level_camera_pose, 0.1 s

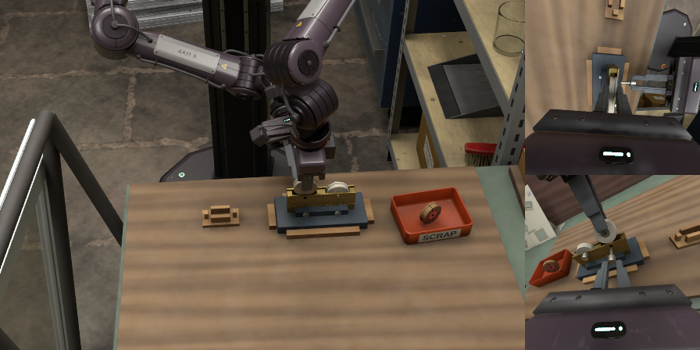R 66 1057 1069, 19 40 -90, -95 31 -6, 13. L 69 1004 1001, -1 99 16, -7 -16 98, 13. Base. Camera 1127, -1 70 71, 100 1 0
R517764517519540410405531494013 L517751500499599516493484598013 B500500500

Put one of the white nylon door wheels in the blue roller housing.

R517764517519540410405531494000 L517752501499599510493490599000
